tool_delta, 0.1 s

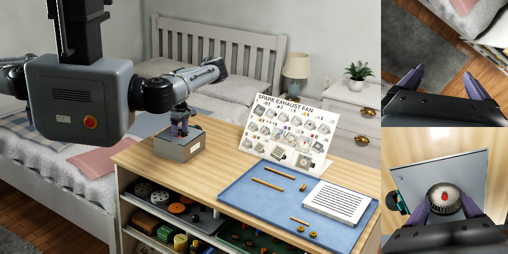R -36 900 1785, 0 100 1, -56 1 -83, 72. L -672 823 1709, 0 100 1, 98 0 -22, 94. Base. Camera 1004, 1 44 90, 100 -2 0

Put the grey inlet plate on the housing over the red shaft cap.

R500500505500500500509 L500500500 B500500500
